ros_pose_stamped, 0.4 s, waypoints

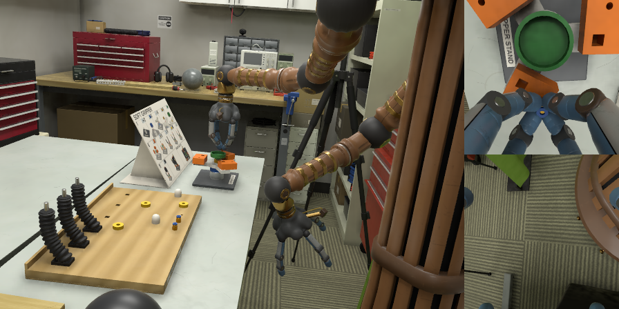R 361 16 620, 5 -52 -85, -13 84 -52, 195, tips 0 -110 179, 109 0 179, 0 109 179, -109 0 179. L 821 93 868, 0 -1 -100, -9 100 -1, 8, tips 0 14 178, 13 0 179, -1 -13 179, -14 0 179. Base. Camera -601 907 1311, 82 -50 -28, -50 -86 7
right_pose: {position: {x: 0.3605, y: 0.0164, z: 0.6198}, orientation: {x: -0.071, y: 0.960, z: -0.270, w: 0.004}}
right_gripper: {position: 0.1954}
right_thumb: {thumb_x: 0.0000, thumb_y: -0.1096, thumb_z: 0.1789}
right_index: {index_x: 0.1094, index_y: 0.0000, index_z: 0.1790}
right_middle: {middle_x: 0.0000, middle_y: 0.1094, middle_z: 0.1790}
right_ring: {ring_x: -0.1094, ring_y: 0.0000, ring_z: 0.1790}
left_pose: {position: {x: 0.8214, y: 0.0926, z: 0.8682}, orientation: {x: 0.046, y: -0.999, z: 0.003, w: 0.000}}
left_gripper: {position: 0.0076}
left_thumb: {thumb_x: 0.0000, thumb_y: 0.0138, thumb_z: 0.1784}
left_index: {index_x: 0.0126, index_y: 0.0000, index_z: 0.1787}
left_middle: {middle_x: -0.0005, middle_y: -0.0134, middle_z: 0.1787}
left_ring: {ring_x: -0.0144, ring_y: 0.0002, ring_z: 0.1791}
base: {forward: 0.0000, left: 0.0000, turn_left: 0.000}

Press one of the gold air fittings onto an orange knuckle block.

right_pose: {position: {x: 0.3606, y: 0.0164, z: 0.6197}, orientation: {x: -0.071, y: 0.960, z: -0.270, w: 0.004}}
left_pose: {position: {x: 0.8219, y: 0.0931, z: 0.8626}, orientation: {x: 0.046, y: -0.999, z: 0.003, w: 0.000}}
left_gripper: {position: 0.0000}
left_thumb: {thumb_x: -0.0020, thumb_y: 0.0018, thumb_z: 0.1714}
left_index: {index_x: -0.0061, index_y: -0.0002, index_z: 0.1669}
left_middle: {middle_x: -0.0012, middle_y: 0.0055, middle_z: 0.1669}
left_ring: {ring_x: 0.0065, ring_y: 0.0009, ring_z: 0.1662}
